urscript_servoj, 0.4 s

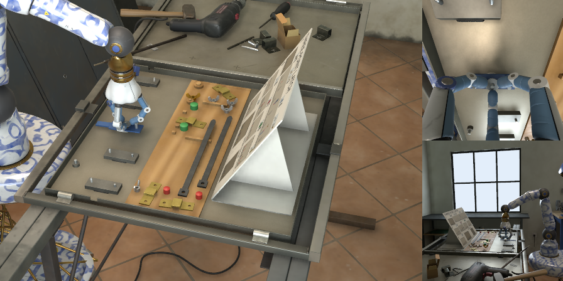R joints 15 3 23 114 -1 63 38, 417 44 921, 1 1 -100, 86 -50 0, 19, tips 0 -18 132, 15 8 133, -15 9 133. Torso joints 393. Base. Camera 1014 -1362 2024, -20 77 -61, 97 26 1
servoj([0.2671, 0.0554, 0.4016, 1.9922, -0.0193, 1.0922, 0.6706])
rq_move(220)
set_thumb([0.000, -0.018, 0.132])
set_index([0.015, 0.008, 0.133])
set_middle([-0.015, 0.009, 0.133])
set_torso([0.393])
set_base([0.000, 0.000, 0.0000])

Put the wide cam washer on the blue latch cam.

servoj([0.2652, 0.0624, 0.4014, 2.0043, -0.0227, 1.0733, 0.6741])
rq_move(247)
set_thumb([0.000, -0.016, 0.130])
set_index([0.011, 0.006, 0.130])
set_middle([-0.011, 0.007, 0.130])
